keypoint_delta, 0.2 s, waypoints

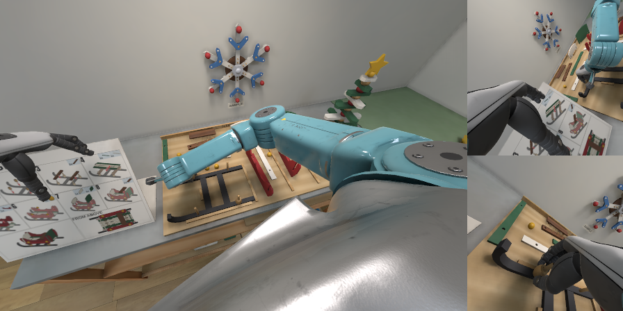R -166 544 322, 0 100 0, 4 0 100, 17, tips 16 30 124, 24 63 125, 6 60 124. L -374 297 187, 1 100 0, -18 0 -98, 96, tips 15 12 123, 21 -106 124, 4 -106 125. Base. Head -35 52. Camera 593, 0 79 62, 100 0 0

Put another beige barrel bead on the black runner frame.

R500503500500500515499500486t500507498i499495499m500498499 L500501501500499498499500498 B500500500
